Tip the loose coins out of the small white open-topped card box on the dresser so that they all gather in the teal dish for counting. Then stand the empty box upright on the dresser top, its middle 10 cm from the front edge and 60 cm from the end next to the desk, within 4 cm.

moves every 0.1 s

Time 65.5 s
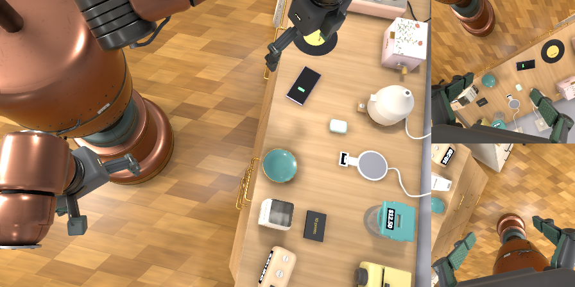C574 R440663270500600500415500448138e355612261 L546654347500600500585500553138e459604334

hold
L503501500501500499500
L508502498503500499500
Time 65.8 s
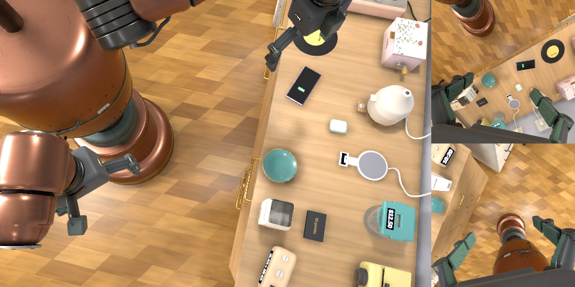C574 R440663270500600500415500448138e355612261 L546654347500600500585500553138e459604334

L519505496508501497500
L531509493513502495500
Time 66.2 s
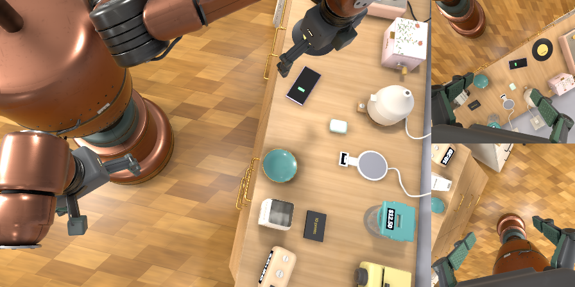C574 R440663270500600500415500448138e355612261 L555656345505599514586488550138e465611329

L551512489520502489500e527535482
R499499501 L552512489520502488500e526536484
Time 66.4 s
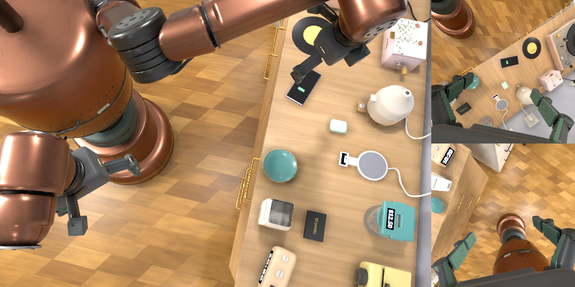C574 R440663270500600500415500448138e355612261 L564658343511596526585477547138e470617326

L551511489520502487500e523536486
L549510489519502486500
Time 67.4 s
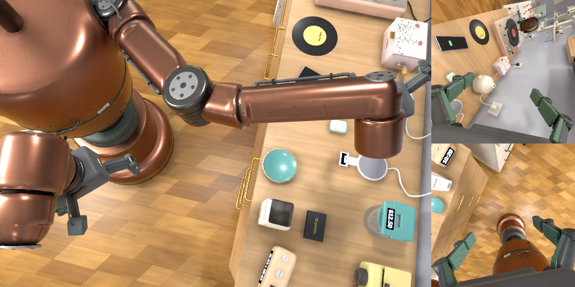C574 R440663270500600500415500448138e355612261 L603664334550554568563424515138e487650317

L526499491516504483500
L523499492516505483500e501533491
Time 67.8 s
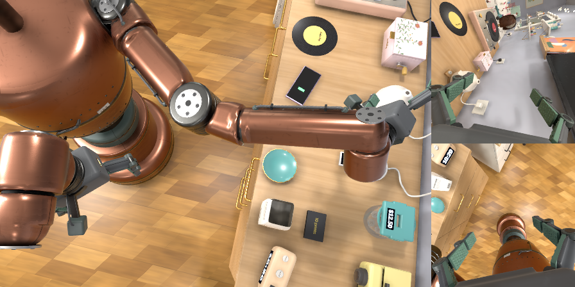C574 R440663270500600500415500448138e355612261 L612664331562529573546411496138e488661314

L513499491517508484500
L510499491517508485500
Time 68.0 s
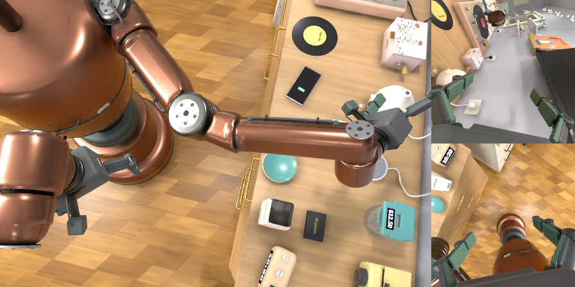C574 R440663270500600500415500448138e355612261 L614664329568515572536408484138e487669312

L507500491517510486500
L503500492517511487500
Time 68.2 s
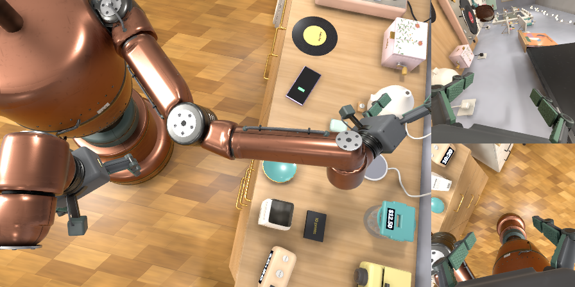C574 R440663270500600500415500448138e355612261 L616664328572502569527408473138e484676310

L499501491517512489500
L497502491516513490500
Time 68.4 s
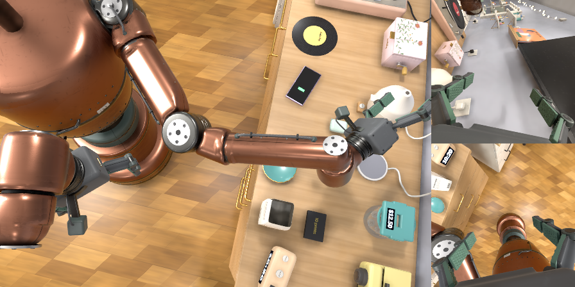C574 R440663270500600500415500448138e355612261 L616664326577489563518409462138e480685308

L495503491516514491500
L493505491516515492500
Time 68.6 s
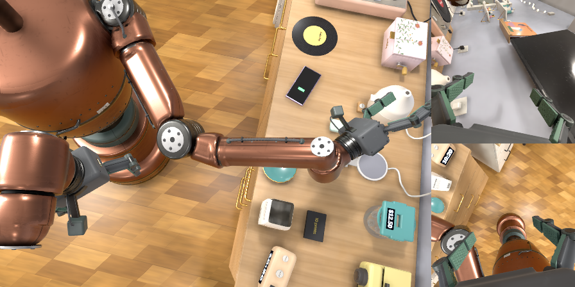C574 R440663270500600500415500448138e355612261 L616665324581479555510413452138e476692306

L491505491516516493500
L490506490516517494500
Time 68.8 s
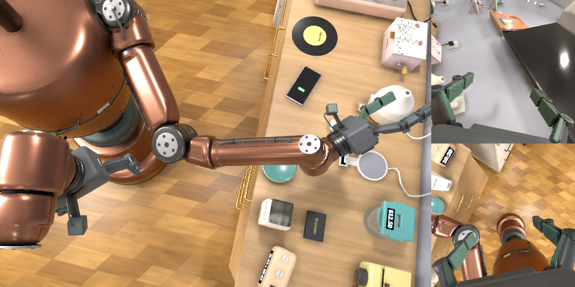C574 R440663270500600500415500448138e355612261 L614666323585471544501417444138e471699306

L489507491516517494500
L488508490515518495500
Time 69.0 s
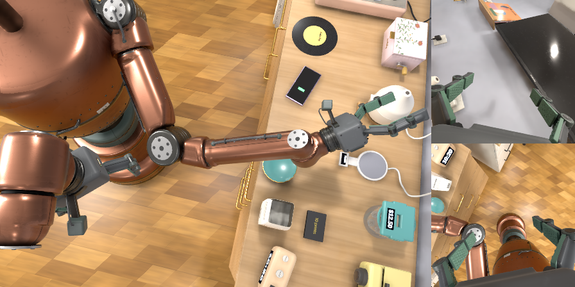C574 R440663270500600500415500448138e355612261 L612667321588464532492423436138e467706306

L487509490514518495500
L486509490514518496500
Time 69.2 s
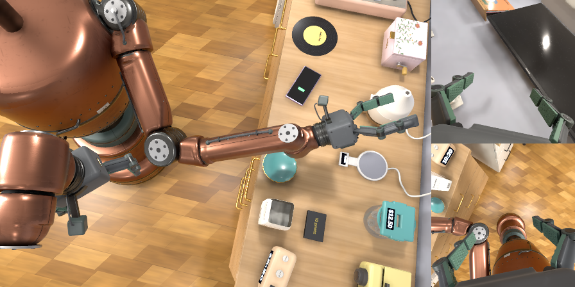C574 R440663270500600500415500448138e355612261 L610669319589459519482430431138e463713307

L486510491514518496500
L486510490514519496500
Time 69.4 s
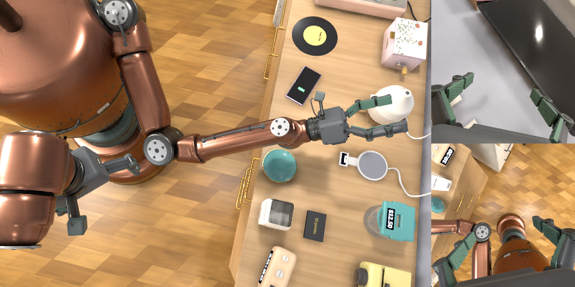C574 R440663270500600500415500448138e355612261 L608670317590456505473436428138e462720310

L486512490514519496500e502551530
L485512489514520496500e506553536
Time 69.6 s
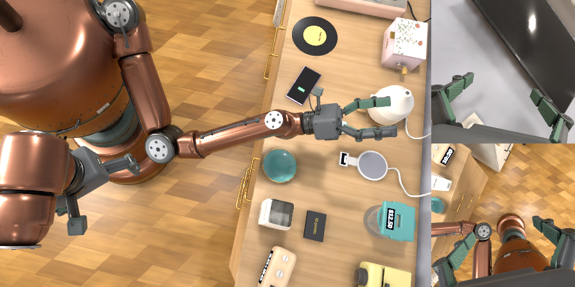C574 R440663270500600500415500448138e355612261 L605672316589454491463443426138e461727314

L484513490513520496500
L484512490513520496500
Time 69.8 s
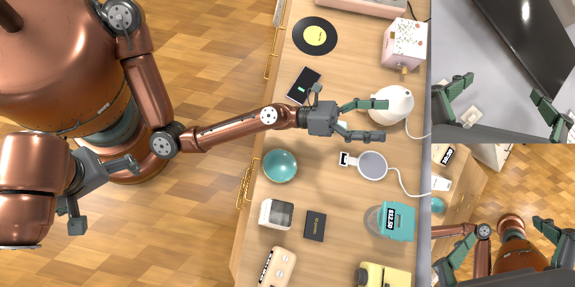C574 R440663270500600500415500448138e355612261 L602675314586454477453450427138e463736320

L483513490513520495500
L483514489513520495500
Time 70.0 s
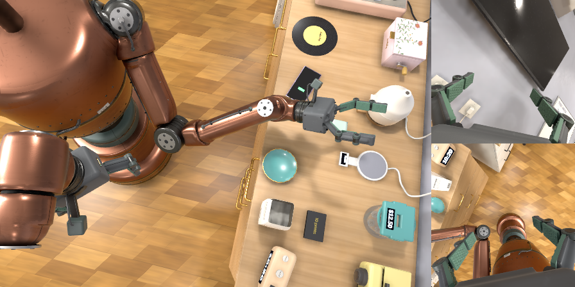C574 R440663270500600500415500448138e355612261 L599677312581455463444457430138e465744328

L483515489512520495500
L483515489512521496500
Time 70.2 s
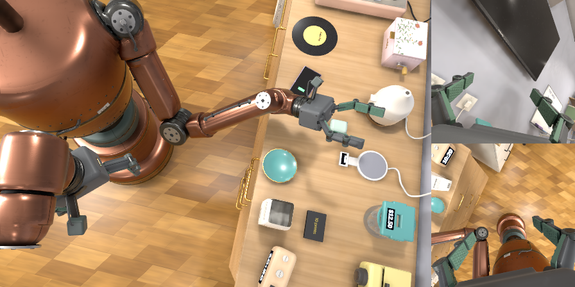C574 R440663270500600500415500448138e355612261 L596680310575456451435463434138e468750337

L482515489512521496500
L481516489512521496500
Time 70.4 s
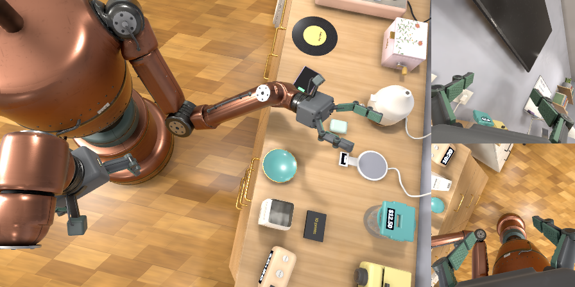C574 R440663270500600500415500448138e355612261 L593683308567458439426469440138e472755346

L481517488511521495500
L481517488511521495500
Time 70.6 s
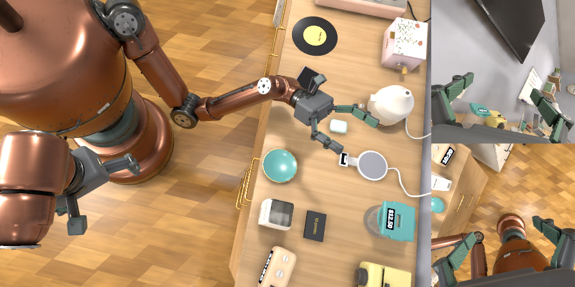C574 R440663270500600500415500448138e355612261 L590686305558462428418475448138e475758355

L480518488511521495500
L480519488511521495500
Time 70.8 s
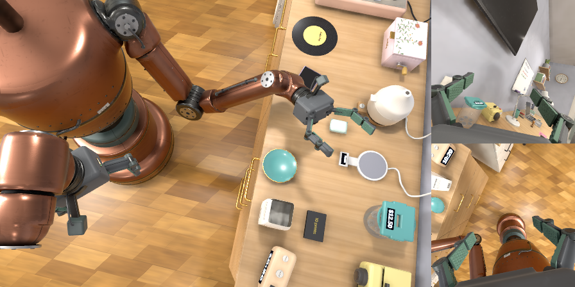C574 R440663270500600500415500448138e355612261 L586690303547465419412481457138e479760363

L479520488511521495500
L478520487511521495500
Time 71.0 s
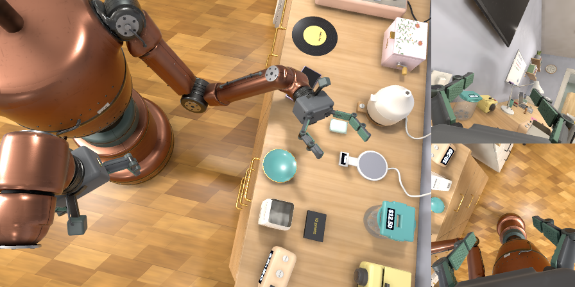C574 R440663270500600500415500448138e355612261 L583693301536470411407486467138e483760370

L477521486511521496500
L477522485511521496500
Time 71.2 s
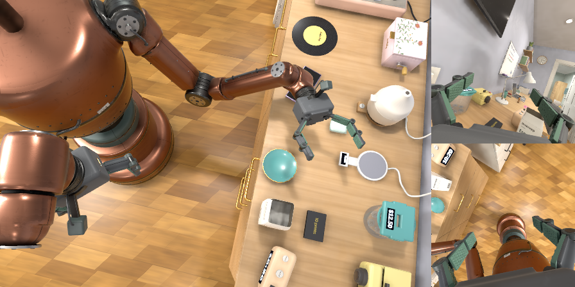C574 R440663270500600500415500448138e355612261 L578697298523475406403490478138e487759375

L475524484512521496500
L474526483512521495500
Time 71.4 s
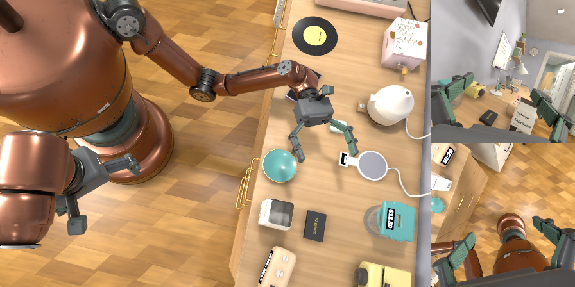C574 R440663270500600500415500448138e355612261 L574702295510481402401494491138e490757379

L471529481513520495500e517488508
L469531479514519496500e515488504
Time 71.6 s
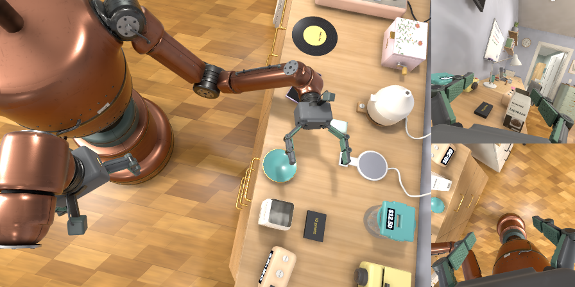C574 R440663270500600500415500448138e355612261 L569707292498489401400497503138e494755381

L465534476516517496500e511491502
L462537474518515496500e508493502
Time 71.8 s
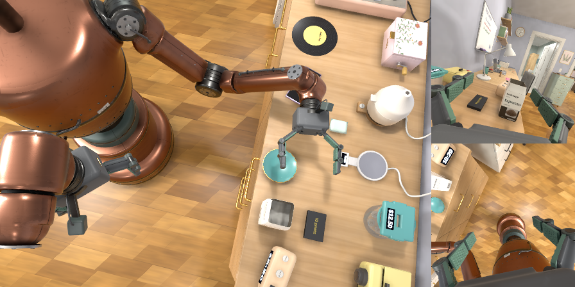C574 R440663270500600500415500448138e355612261 L563713288487498401401499513138e496753381

L462537473519511495500
L464535475519506496500
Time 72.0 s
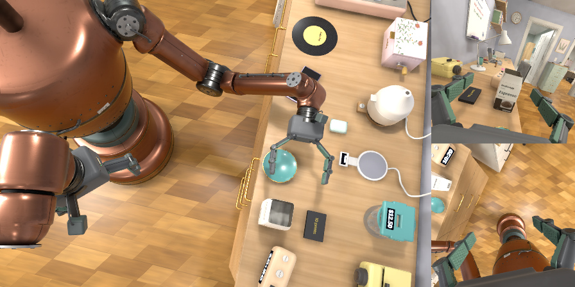C574 R440663270500600500415500448138e355612261 L556720283479510403402500521138e497752381

L472527480515503496500
L480518486511501497500
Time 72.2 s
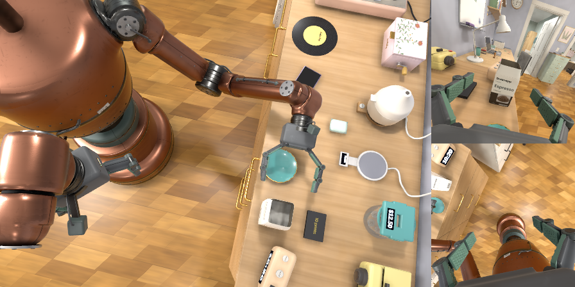C574 R440663270500600500415500448138e355612261 L551725279478520405403500523138e496753381

L489510492506500498500
hold
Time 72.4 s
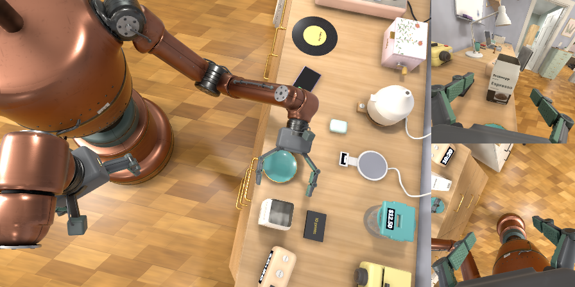C574 R440663270500600500415500448138e355612261 L548727277478525406403500523138e496753381

hold
hold
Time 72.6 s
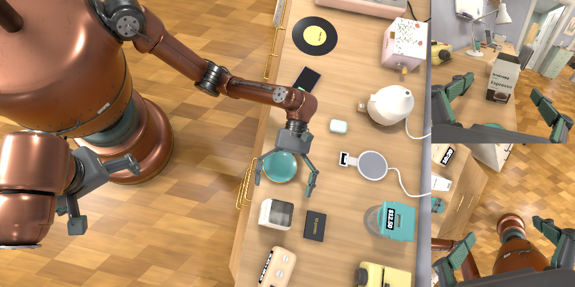C574 R440663270500600500415500448138e355612261 L548728277478526406403500523138e495753381

hold
hold
L499499500
hold
L499499500
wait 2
